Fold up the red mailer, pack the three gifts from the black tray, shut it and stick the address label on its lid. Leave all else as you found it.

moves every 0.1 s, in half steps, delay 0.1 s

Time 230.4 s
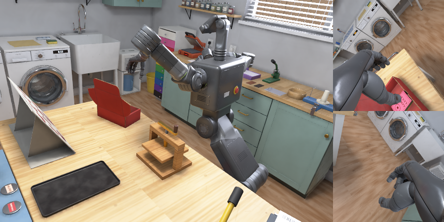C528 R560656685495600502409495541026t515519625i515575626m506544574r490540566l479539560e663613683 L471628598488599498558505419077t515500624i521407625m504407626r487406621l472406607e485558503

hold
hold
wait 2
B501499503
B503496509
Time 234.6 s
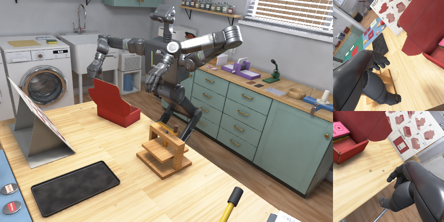C528 R403657627498600495467495406026t515519625i515575626m506544574r490540566l479539560e397613730 L499628547503599488576505565077t515500624i521407625m504407626r487406621l472406607e593558569

B507489524
B505492518
B504494512
hold
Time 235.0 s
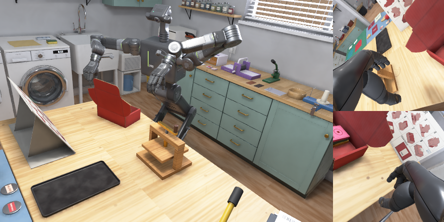C528 R401657619499600495475495403026t515519625i515575626m506544574r490540566l479539560e386613721 L502628546504599489570505571077t515500624i521407625m504407626r487406621l472406607e594558576

hold
hold
hold
hold
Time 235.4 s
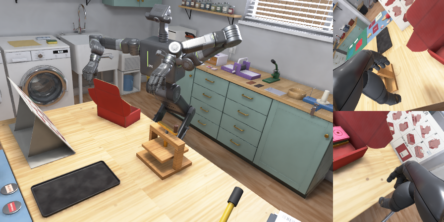C528 R400656618499600495476495403026t515519625i515575626m506544574r490540566l479539560e384613720 L502628546504599489570505571077t515500624i521407625m504407626r487406621l472406607e593558577

hold
hold
L503496497500498500500
L510494492500496502500
L518490484501490506500
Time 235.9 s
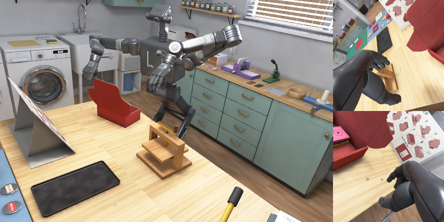C528 R400656618499600495476495403026t515519625i515575626m506544574r490540566l479539560e384613720 L503627545504599489569505572077t515500624i521407625m504407626r487406621l472406607e593558577

L526486477502486509500
L533482472502482511500e536518514
L540480468502480511500e541522517
L547480465503478513500e547530519
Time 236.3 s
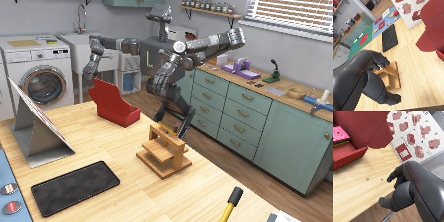C528 R401656618499600495476495403026t515519625i515575626m506544574r490540566l479539560e384613720 L508625541499599490561509578077t515500624i521407625m504407626r487406621l472406607e599561578

L551482464507476516500e552542516
L553484465508472520500e554550516
L553490465509472523500e552560514
L550496468513474523500
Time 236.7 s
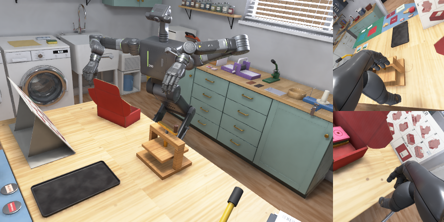C528 R401656618499600495476495403026t515519625i515575626m506544574r490540566l479539560e384613720 L517621534488599493546512588077t515500624i521407625m504407626r487406621l472406607e609569582

L545502471515476524500
L536508475519478525500
L523514480521480525500e526586493
L507520485523484526500e516590485
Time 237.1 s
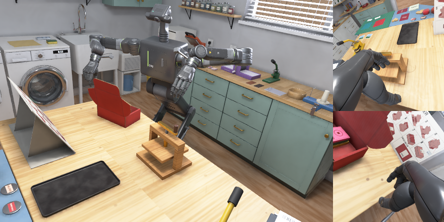C528 R401656618499600495476495403026t515519625i515575626m506544574r490540566l479539560e384613720 L525622530472596501529508595077t515500624i521407625m504407626r487406621l472406607e618585583

L492524492523490526500e503596476
L474524496523496524500e489592465
L456522503524502520500e474592453
L440518511525506518500e460582448
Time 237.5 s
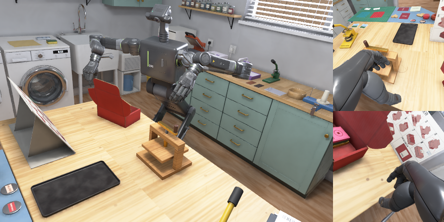C528 R401656618498600495476495403026t515519625i515575626m506544574r490540566l479539560e384613720 L522626529455588513523497597077t515500624i521407625m504407626r487406621l472406607e619603579

L426512518521510515500e447572443
L414506526518516512500e437558441
L407500531517520508500e424544436
L403492538514522503500e418526437
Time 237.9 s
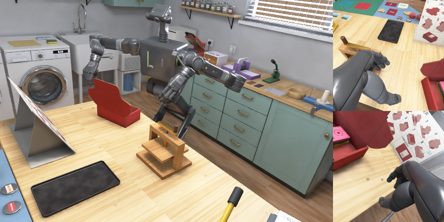C528 R401656618498600495476495403026t515519625i515575626m506544574r490540566l479539560e384613720 L507629533449581529532486594077t515500624i521407625m504407626r487406621l472406607e610617568

L404488544509522498500e415512440
L407482549505522497500e412496446
L415480553501522494500e412484452
L423480553498522491500e415474457
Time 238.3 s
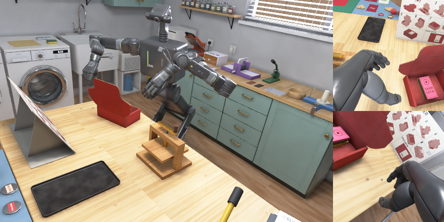C528 R400656618498600495476495403026t515519625i515575626m506544574r490540566l479539560e384613720 L489626541455579541545480587077t515500624i521407625m504407626r487406621l472406607e593620556

L431478552494522489500e418466463
L438478550493520486500e425460469
L446478548490516488500e427456478
L456482541490512488500e438456484
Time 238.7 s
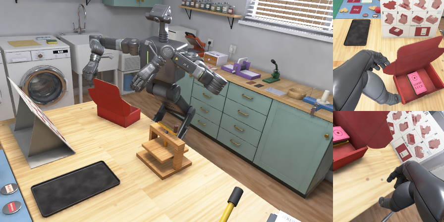C528 R400657618499600495476495403026t515519625i515575626m506544574r490540566l479539560e384613720 L475623551468584544556479580077t515500624i521407625m504407626r487406621l472406607e577614548

L465484537490512488500e447460488
L472488533490510490500e457462492
L478490524492508492500e464468496
L484490519491506494500e472474498
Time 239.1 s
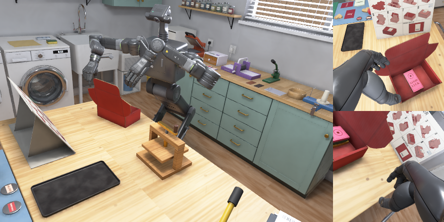C528 R400657618499600495476495403026t515519625i515575626m506544574r490540566l479539560e384613720 L469621558478589540560479578077t515500624i521407625m504407626r487406621l472406607e566606545

L491492514495504495500e478480499
L496496509497502497500
hold
hold
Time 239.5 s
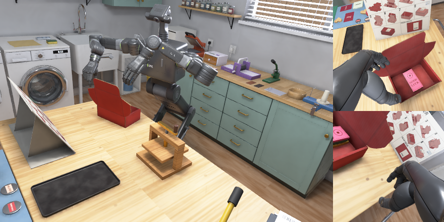C528 R400657618499600495476495403026t515519625i515575626m506544574r490540566l479539560e384613720 L466620560482591538561480577077t515500624i521407625m504407626r487406621l472406607e562602545

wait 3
L504498501
hold
hold
L504498501
hold
hold
Rt500499500i500501500m500500501
Rt500492501i501509501m500499511r500499505l500499501
Rt500482501i501520500m498514534r499501525l502497513
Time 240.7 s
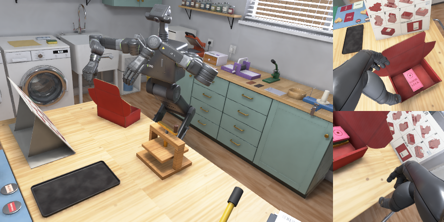C528 R400657618499600495476495403026t515519625i515575626m506544574r490540566l479539560e384613720 L467620560482591538561480577077t515500624i521407625m504407626r487406621l472406607e562602545

Rt500474499i505524499m498544547r496527550l499509538
Rt500477497i505520497m498558536r496561548l493542546
Rm500541515r498560527l491562528
Rm500522501r501534505l493551505
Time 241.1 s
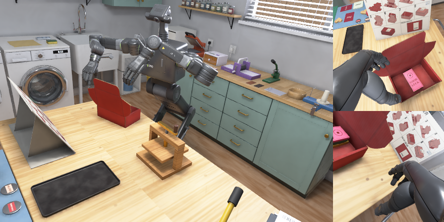C528 R400657618499600495476495403083t515493625i519601625m504582624r487566618l477549600e384613720 L467620560482591538561480577077t515500624i521407625m504407626r487406621l472406607e562602545

Rm500510500r501515498l499523495
Rm500507500l501509496
Rl501506497
hold
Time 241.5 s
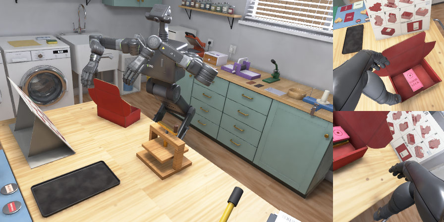C528 R400657618499600495476495403096t515488623i521605624m504606626r487605622l471600605e384613720 L467620560482591538561480577077t515500624i521407625m504407626r487406621l472406607e562602545

R501496494497502493500t500511502i500490502m500495500r500494500l500497502 L496496499t500494500i500505500m500505500r500506500l501505502
R500496482496508481500t500516502i500484502m500489500r500489500l501491504 L486496497t500488500i500511500m500511500r500512500l501511502
R498496471495512468500t500515501i500485501m500489500r500488500l501491504 L475494492t500488500i500512500m500512500r500513500l500512501
R497496467494514464500t500511500i500489500m500489500r500488500l500493503 L465494490t500489500i500511500m500512500r500511500l500510500
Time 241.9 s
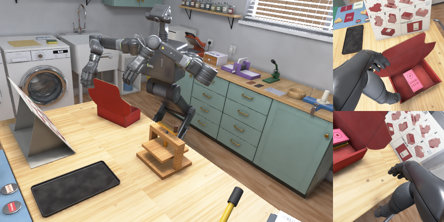C528 R400656617504600494473495404086t515497625i521596626m504601626r487600622l472599605e384613719 L466619560482591538561480577067t515494624i521413626m504412626r487413621l473411609e561602545

R495494466492514463500t500510500i500490500m500489500r500488500l500493503 L457494489t500496500i500501500m500501500r500505500l500503500
R497494469492516463500t500512500i500489500m500488500r500488500l500489502 L454496488t500501500i500501500m500502500r500501500l500502500
R499494469492516463500t500505500i500496500m500488500r500488500 L450498487t500498500i500502500m500502500r500501500
R499496469491514465500t500503500i500495500m500494500r500495500 L448498486t501495499i500505499m500504499
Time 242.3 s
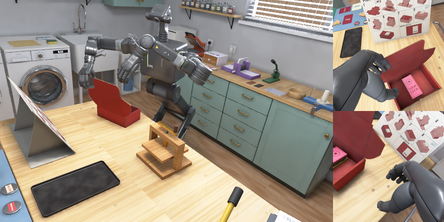C528 R401656610528595488463499407057t515512625i521581626m504586626r487584622l472588609e383615716 L457619557482591538561480577051t515486624i521420626m504420626r487422621l473420609e553601544

R499498467491514465500t500502500m500494500r500496500l500496500 L446500486t500498500i500502500
R499498469491514465500l500496500 L448500486t500497500i500502500m500502500
R501496469494514464500t500500499m500499500 L454500488t500500501i500500501m500500501
R501496469494514464500t500506499i500497499m500498499 L459500489
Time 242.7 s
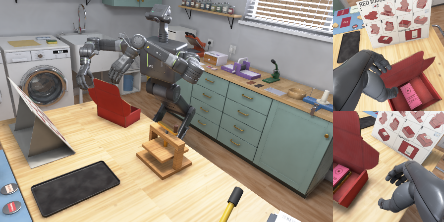C528 R401655603548585480455505411046t515516625i521576626m504577626r487577622l472580609e382617713 L447619554483591538561480577044t515483624i521424625m504424625r487423621l473421609e543601545

R501496467492516463500t500502500i501500500m500499500 L465500490i500499500m500499500
R501498467491516465500i500501500 L469500491
R501498467491514465500 L473500494
R501500469493514466500 L479498493
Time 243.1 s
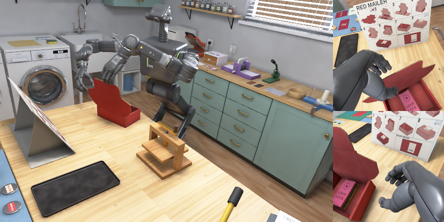C528 R401654596565570471449513415043t515518624i521576626m504576625r487577622l472579609e382620710 L439619552482591538561480577044t515483625i521424626m504424626r487423621l473421609e536600546

R501500478496510472500 L486498497
R503498488497506485500 L494498499
hold
L504498501
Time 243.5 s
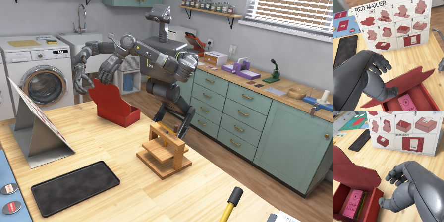C528 R401654591575556464446520418043t515518625i521576626m504576626r487577622l472579609e382623708 L435620551482591538561480577044t515483625i521424626m504423626r487423621l473421609e533600547

hold
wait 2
R504498501
R506496501
hold
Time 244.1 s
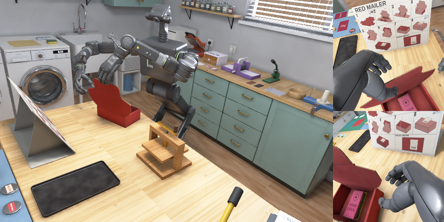C528 R401654591575556464446520418043t515518625i521576626m504576626r487577622l472579609e382623708 L435620551482591538561480577044t515483625i521424626m504423626r487423621l473421609e533600547

hold
hold
R499498494 L507526506t500494500i500505500m500505500r500505500l500505500e511510496
R497498487 L510554510e518524494
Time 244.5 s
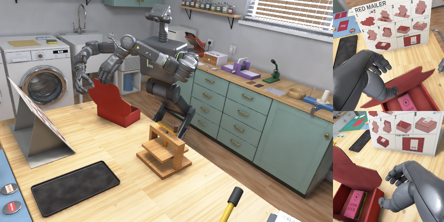C528 R402654591575556464446520418043t515518625i521576626m504576626r487577622l472579609e382622708 L435620551482591538561480577044t515482625i521424626m504424626r487423621l472421609e533600547

R494498482 L513572513t500494500i500505500m500505500r500505500l500505500
R492498480 L512566511500500502500t500494500i500506500m500505500r500505500l500505500
R489498477 L508554510t500494500i500506500m500505500r500505500l500505500
R488498473e494502470 L507536508t500494500i500506500m500505500r500505500l500505500
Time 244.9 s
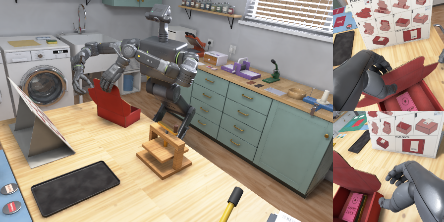C528 R400654588575556464446520418043t515518625i521576626m504576626r487577622l472579609e381623705 L437633553482591538561480577028t515474625i521431626m504431626r487430621l472429609e537606546

R486498470 L505516505t500494500i500506500m500506500r500505500l500505500
R485500468 Lt500495500i500506500m500505500r500505500l500505500
R483500467 Lt500494500i500506500m500506500r500505500l500505500
R483500466 Lt500494500i500506500m500506500r500505500l500505500
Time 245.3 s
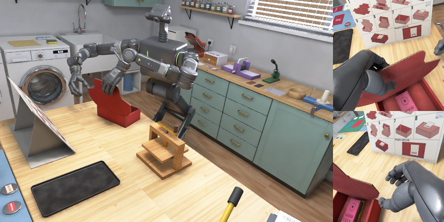C528 R397654582575556464446520418043t515518625i521576626m504576626r487577622l472579609e380624699 L437637554482591538561481577014t515467625i521439626m504437626r487437621l472435609e538609545

R485498466500500502500 Lt500494500i500506500m500506500r500505500l500505500
R487498464 Lt500494500i500507500m500506500r500505500l500505500
R493498466 Lt500494499i500507499m500506499r500505500l500505500
R499498467498500502500 Lt500497499i500503499m500503499r500505500l500506500
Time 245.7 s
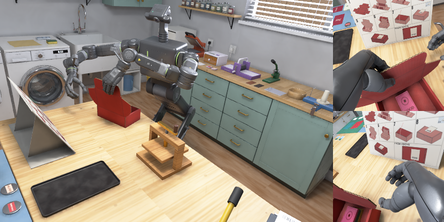C528 R393655575575556464446520418043t515518625i521576626m504576626r487577622l472579609e380626691 L437637554482591538561481577001t515461625i521445626m504445626r487443622l472441609e538609545

R508498473497500503500 Lt501481493i499510496m500503498r500508500l501507500
R517498479497500503500 L504500501t504465482i498518491m500507496
R523498487497500503500 L504502501t506455472i498525487m501511494
R525498491496500501500 L505506503498500502500t506457472r502508496
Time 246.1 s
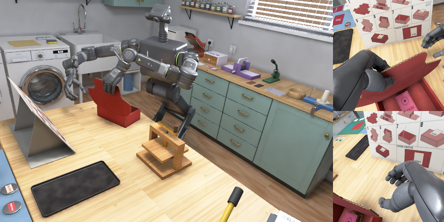C528 R395655570574557464446518418043t515518625i521576626m504576626r487577622l472579609e380627686 L437637554482591538561481577000t517459625i526447626m504447625r487448623l473449609e538609545

R522498493 L513510515490500508500i493525487r502509496l500501500
R522500495498500502500 L523514528482500515500t505458473i496526486
R519498496 L529518535478500518500l501503499
R515498497 L529522537478500516500
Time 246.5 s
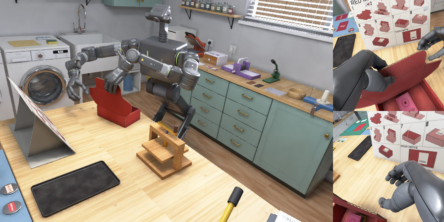C528 R399655568573557462446515417043t515518625i521576626m504576626r487577622l472579609e381628685 L439637557475592530562492578000t517458624i522446626m505447625r487449622l473449609e541610545

R509498498 L519522525486498509500
L511524513
hold
R500498498
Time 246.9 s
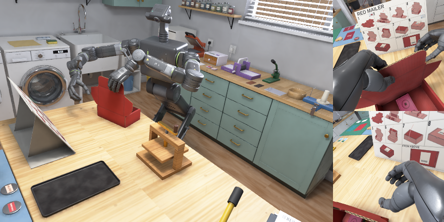C528 R400655568573557462446515417043t515518625i521576626m504576626r487577622l472579609e381628685 L441636560468592520563504578000t517458624i522446626m505447624r487449622l473450609e546611544

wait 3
R500498498
hold
R500498498
hold
hold
R510488521480502514500
R520480541466502523500e500490574
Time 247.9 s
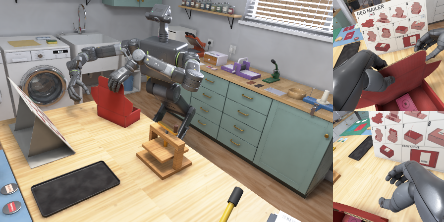C528 R400655568573557462446514417043t515518625i521576626m504576626r487577622l472579609e381628685 L441636560468593521563504578000t517458624i522446626m505447624r487449622l473450609e546611544

R523482552471502520500
R523490546 L503524503
R523500536
R528502533t500499500
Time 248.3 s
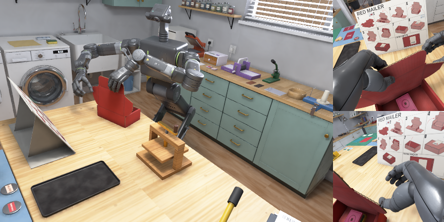C528 R404652577566558452444495417042t515519625i521576626m504576626r487577622l472579609e381626697 L442636561468593521563504578000t517458624i522446626m505447624r487449622l473450609e546611544

R537502527t500498500
R544502522t500496500 L502524500503498497500
R549500511t499495500
R549500499t499494500
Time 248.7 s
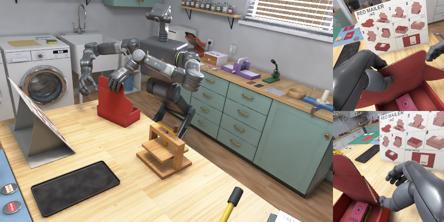C528 R410653582566558452444495417040t515521624i521576626m504576626r487577622l472579609e381625703 L442636561468592521563504578000t517458624i522446626m505447624r487449622l473450609e546611544

R550500487t500493501
R548500480t500493501
R543500473
R538498466t502497500
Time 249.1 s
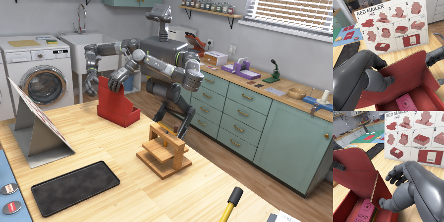C528 R419653580566558452444495417045t513516625i521576626m504576626r487577622l472579609e381628700 L442636561468592521563504578000t517458624i522446626m505447624r487449622l473450609e546611544

R531498460
R522498458
R513498470t503501500
R507498485t503502500
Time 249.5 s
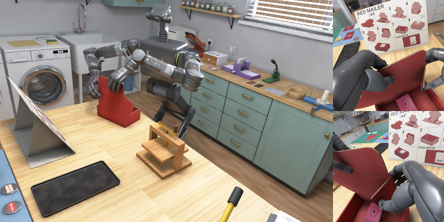C528 R425653573567557452444495417048t514513624i521576626m504576626r487577622l472579609e382632692 L441636560468592521563504578000t517458624i522446626m505447624r487449622l473450609e546611544

Rt503503500
Rt503504500
hold
Rt502504500
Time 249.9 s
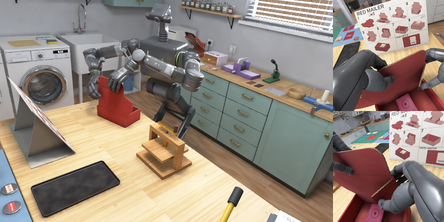C528 R425653572566558452444495417046t515515624i521576626m504576626r487577622l472579609e382633690 L441636560468592521563504578000t517458624i522446626m505447624r487449622l473450609e546611544

Rt502504500
Rt502504500
Rt501502500i500498500m500498500r500498500l500498500 Lt504463478i497522489m499509495r501506497
Rt500501500i500495500m500494500r500495500l500495500 L504518501t501483493i499510496m500504498r500503499l500501500
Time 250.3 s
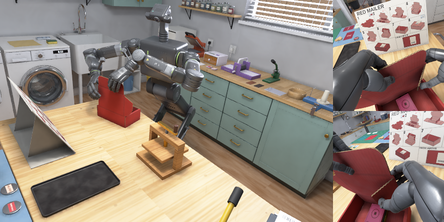C528 R426653572566557452444495417045t515516625i521576626m504576626r487577622l472579609e382633690 L441636560468592521563504578000t517458624i522446626m505447624r487449622l473450609e546611544

R498498498t500500499i500495500r500495500l500495500 L502510500t500501500i500499500m501500500r500499500l500499500
R497498497500500498500t500501500i500494500m500494500r500495500l500495500 L502504500t500501500m501499500
Rt500501500i500494500m500494500r500495500l500495500 L502498500t500501500i499498500m500498500r500498500l499498500e498490500
Ri500494500m500494500r500495500l500495500e496490499 Lt500501500i500498500m500498500r500498500l499498500
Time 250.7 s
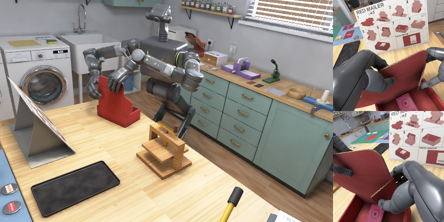C528 R425653572567557452444496417040t515514624i521570626m504569626r487571622l472573609e382633690 L441637560469593521562503578000t518460625i522444626m505446625r487448623l473449609e546611544

R500498500t500502500i500494500m500494500r500495500l500495500 L504494501t499504499i500496499m500496500r500495500l500496500
R500496500502498498500i500494500m500494500r500495500l500495500 L525490489510500510500t499510499i500491499m500489500r500488499l499487500
Ri500494500m500494500r500494500l500495500 L550484470520500523500t498515500i500486499m499483500r501487499l500483500
R500498498i500494500m500494500r500494500l500495500 L579486450529500535500t498517501i500482499m499481500r501486499l499482500
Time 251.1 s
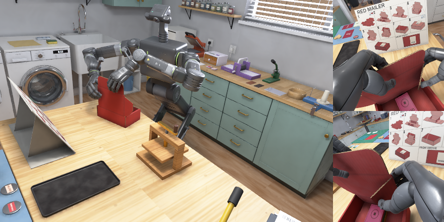C528 R424653572568557453445497417033t515514625i521562626m504561626r487564622l472566609e381631690 L443636559466591525562502578015t517467624i522436625m505437625r487439622l472440609e548611544

R502498498500500500500t501508500i500497499m500498499r500493500l500493500 L593488439534500540500t499513500i499487499m499488500r500489500l500486500
R502498498500500498500t502527495i500489496m500494497r500494500l500493500 L596496427538498543500i499495500m500496500r500491500l501491500e658540535
Rt504542487i499482492m500491495 L587504415538496541500i499501501l501495500
R500498500500500498500t505542482i499478489m501488493r501492497 L559518398535492534500
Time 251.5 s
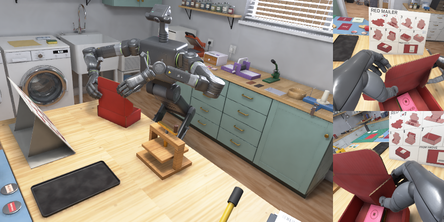C528 R424652571568556454445498417015t515527623i521556625m504557625r487556622l472558609e381631689 L460633548444571543561501579044t515482624i521422625m504423625r488425622l472422609e576619548

R498498500t503526488m501490495 L527532387532486523500
Rt503525489i499476488m501488496l501494500 L500558410526488514500m499501501
R498498502t501518493i499479491m500490497r500498499l500493500 L485578449517490508500
Rt500516494i499481492m500492497r500499500 L482580490
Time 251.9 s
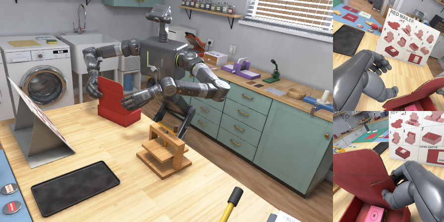C528 R424653571569556454445498417001t516536621i521552623m505551623r488551620l472554609e381631689 L464641529431552551556494583044t515482624i521424626m504423625r488423622l473421609e585625552

Rt500518493 L486564509
Ri499484492m500494497 L491538512500500500500
Rt501522491i499479491m500489496r500499500l501499500
L500502502
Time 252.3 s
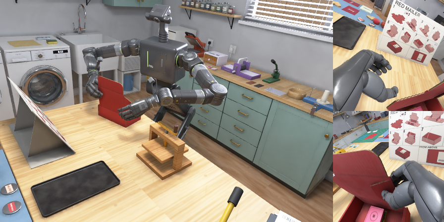C528 R424652571569556454445498416001t516535622i522551624m504550624r488551620l472550609e381631689 L462652529430550551555493583044t515482624i521424626m504424626r488423622l473421609e583632553

Rt501527489i496478490m502488495r500498499
Rt501524490i497481491m503491495r500499500
Rt501525490
hold
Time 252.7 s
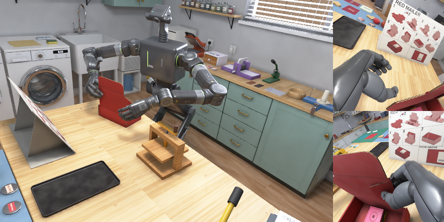C528 R424652571569556454445498417001t516533623i521549625m505548625r488549620l473549609e381631689 L462652529430550550555493583044t515482624i521424626m504424626r488423622l473421609e583632553

R503498505 L500498502
hold
hold
hold
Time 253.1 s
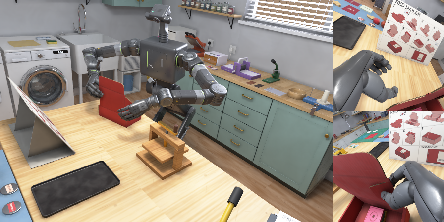C528 R424652571569556454445498417001t516533623i521548625m508548625r488549620l473549609e381631689 L461652529430550550555493583044t515482624i521424626m504424626r488423622l473421609e583632553

Rt500516495i498489495m498493496r500499500
R502498502t500503499i500498499m499499499r500499500
Rt500499500i501501500m500501500r500501500l500501500
Rt500499500i501502500m501502500r500503500l500502500
Rt500499500i500502500m501502500r500504500l500503500
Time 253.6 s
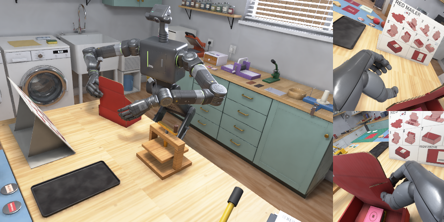C528 R424652571569556454445498417004t516530623i521550625m508550625r488549620l473550609e381631690 L461652529430550550555493583044t515482624i521424626m504424626r488423622l473421609e583632553

Rt500498500i500502500m501502500r500504500l500503500
Rt500494500i500515501m501512501r500509500l500509500
Rt499491500i500516499m499512500r500510501l500516500
Rt499492501i500516499m497510500r500511501
